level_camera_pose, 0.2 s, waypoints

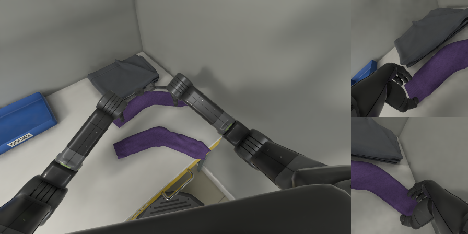R 4 588 490, 0 100 2, 4 -2 100, 50, tips 15 15 124, 21 79 126, 4 80 125, -13 80 122, -28 82 110. L -246 588 400, -1 100 2, 62 2 -78, 47, tips 15 -16 124, 21 -78 125, 4 -78 125, -13 -78 122, -27 -80 109. Base. Head -10 56. Camera 1433, 0 83 55, 100 0 0
R501647373500600502504498600050t500500500i500500500m500500500r500500500l500500500 L438647350499600502562502422047t500500500i500500500m500500500r500500500l500500500 B500500500 E500500

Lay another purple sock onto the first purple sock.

R500650377500600501499499600050 L438650353499600501565501424047
